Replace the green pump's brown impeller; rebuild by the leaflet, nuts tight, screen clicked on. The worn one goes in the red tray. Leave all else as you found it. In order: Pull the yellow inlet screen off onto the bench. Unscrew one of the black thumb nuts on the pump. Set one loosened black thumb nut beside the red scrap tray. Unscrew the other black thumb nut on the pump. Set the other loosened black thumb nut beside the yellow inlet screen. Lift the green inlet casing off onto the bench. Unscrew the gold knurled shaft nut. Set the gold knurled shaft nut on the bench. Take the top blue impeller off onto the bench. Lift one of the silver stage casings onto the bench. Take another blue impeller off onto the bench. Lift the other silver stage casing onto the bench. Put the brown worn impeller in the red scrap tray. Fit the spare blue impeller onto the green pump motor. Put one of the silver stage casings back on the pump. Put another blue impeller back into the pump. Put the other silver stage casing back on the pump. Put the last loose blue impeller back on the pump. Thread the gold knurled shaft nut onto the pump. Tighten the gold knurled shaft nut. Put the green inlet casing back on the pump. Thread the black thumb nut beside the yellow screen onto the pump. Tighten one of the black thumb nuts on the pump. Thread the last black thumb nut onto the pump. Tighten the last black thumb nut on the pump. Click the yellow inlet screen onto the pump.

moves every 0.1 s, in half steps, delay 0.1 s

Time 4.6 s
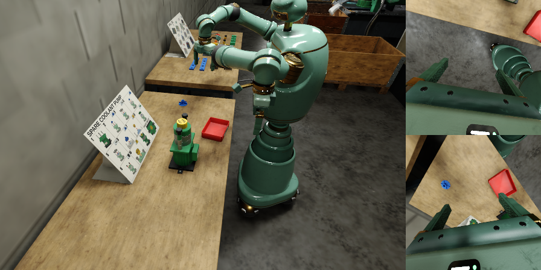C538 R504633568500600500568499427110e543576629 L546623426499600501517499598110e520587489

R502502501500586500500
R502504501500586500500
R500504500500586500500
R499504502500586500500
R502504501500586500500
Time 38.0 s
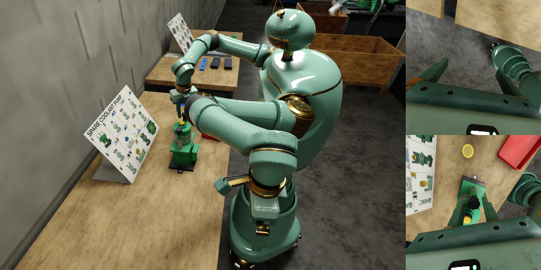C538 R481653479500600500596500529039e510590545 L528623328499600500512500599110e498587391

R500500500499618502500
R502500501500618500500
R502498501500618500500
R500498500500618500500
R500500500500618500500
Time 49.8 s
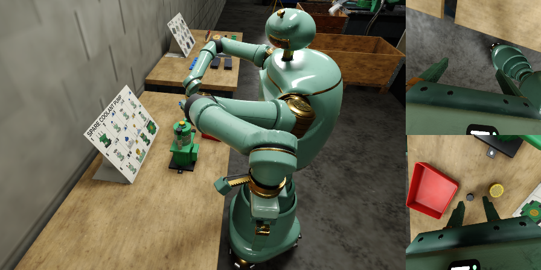C538 R488682511500600500409500459041e520600571 L528623329499600500512500599110e498587391

R489394439501556498500
R488396436499560497500
R488400432498562499500
R485418418500560500500
R481440401500558500500
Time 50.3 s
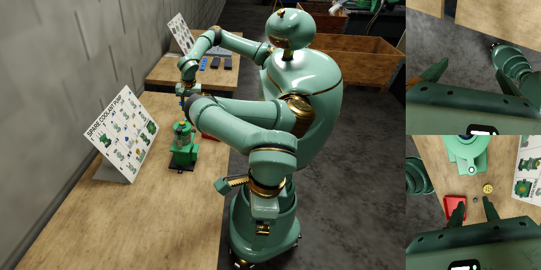C538 R484653494500600500401500512041e515587559 L527623329499600500512500599110e498587391

R476468388500558500500
R477490381499556502500
R479500387497548501500
R480502398497540501500
R485508422499530502500
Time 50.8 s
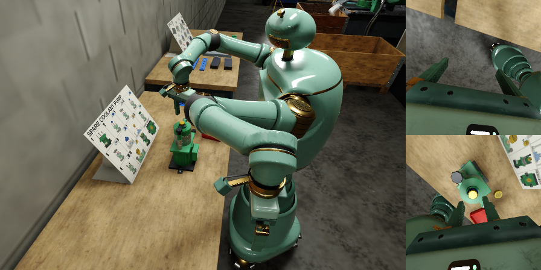C538 R479645464501600500420500561041e509585529 L527623328499600500512500599110e498587391

R490518448499518502500
R493530475499512502500e492558479
R498540495499510502500e486584503
R497536503499510502500e491570507
R498524504499506502500e496542505
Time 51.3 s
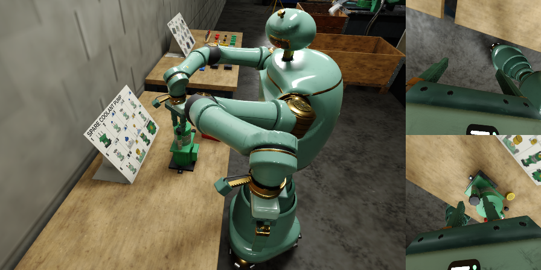C538 R476651451501600500434500575041e508597516 L528623328499600500512500599110e498587391

R502512501e498522504
hold
hold
hold
hold
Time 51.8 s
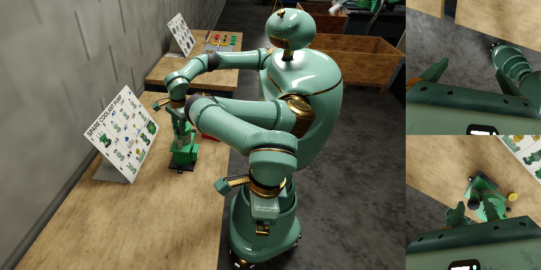C538 R476654452500600500436500577041e508603517 L527623328499600500512500599110e498587391

R502500501
R502502501500500500460
R500502500500500500460
R500500500500500500460
hold
R502498501
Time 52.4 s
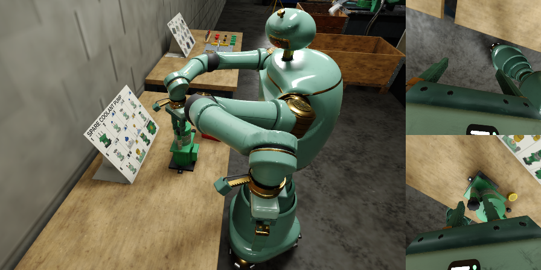C538 R476654452500600500436500577041e508603517 L527623328499600500512500599110e498587391

hold
R502498501500500500474
hold
R502498501500496500500
R502498501500474500500
R502498501500446500500
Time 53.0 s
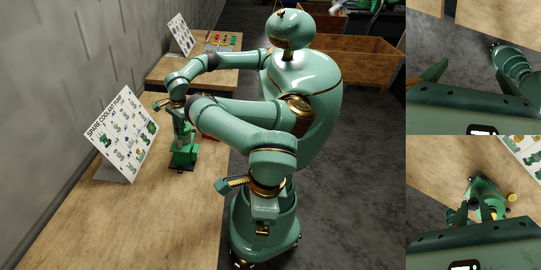C538 R476654452500600500433500574025e508603517 L527623328499600500512500599110e498587391

R502498501500414500500
R502498501500392500500
R502498501500384500500
R500498500502382501500
R500498500502382501500
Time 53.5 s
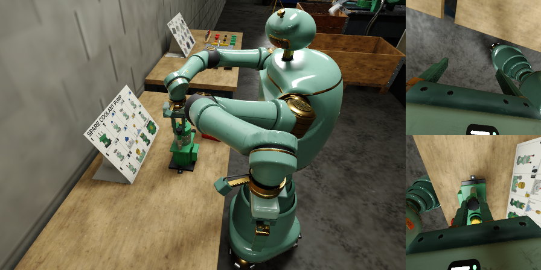C538 R476654452500600500400500493025e508599517 L528623328499600500512500599110e498587391

R500498500502382501500
R500498500502382501500
R500498500502382501500
R500498500502382501500
R500498500502382501500
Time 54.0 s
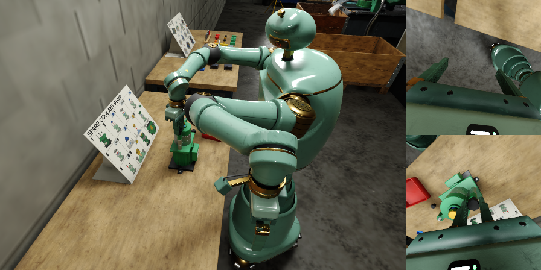C538 R476654452501600500463500407025e508595517 L528623329499600500512500599110e498587391

R500498500501382503500
R498498499499382502500
R498498499501382503500
R498498499501382503500
R499498497499382502500
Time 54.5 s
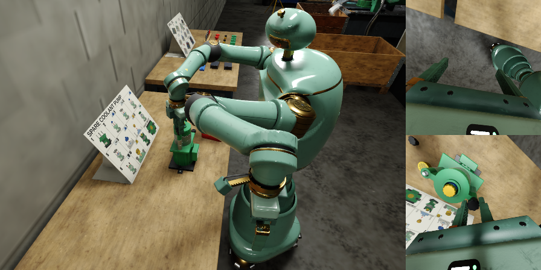C538 R476654452501600500568500426025e509592516 L528623329499600500512500599110e498587391

R499498497499382502500
R499498497499380502500e501498503
R499498497499380502500
R501496498499382502500
R501496498499382502500
